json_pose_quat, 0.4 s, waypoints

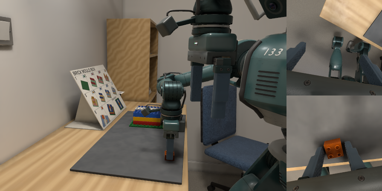R 351 -73 30, -1 -1 -100, -16 -99 1, 43. L 350 226 272, 0 0 -100, 0 -100 0, 110. Base. Camera 499 632 368, -8 -98 -20, -100 8 2
{"right": {"position": [0.351, -0.073, 0.030], "rotation": [0.005, 0.997, -0.083, -0.002], "gripper": 0.043}, "left": {"position": [0.350, 0.226, 0.272], "rotation": [0.000, 1.000, 0.001, 0.000], "gripper": 0.110}, "base": [0.000, 0.000, 0.000]}

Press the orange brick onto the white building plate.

{"right": {"gripper": 0.003}}
